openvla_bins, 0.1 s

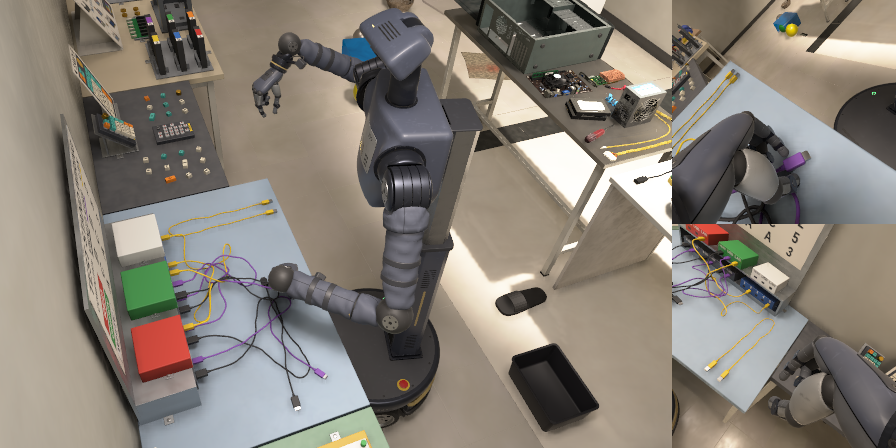R -218 -366 1855, 4 79 62, -84 36 -40, 12, tips 15 27 125, 15 66 126, 6 43 74, -10 40 66, -21 39 59. L -130 199 1717, 1 67 74, 4 74 -67, 14, tips 15 -26 125, 15 -66 125, 7 -44 74, -10 -41 66, -21 -39 60. Base. Camera 1423, 5 -67 -74

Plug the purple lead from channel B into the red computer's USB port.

128 128 128 128 128 128 32 128 128 128 128 128 128 128 128 128 128 128 128 128 128 128 128 128 128 128 128 128 0 128 128 128 128 128 128 128 128 128 128 128 128 128 128 128 128 128 128
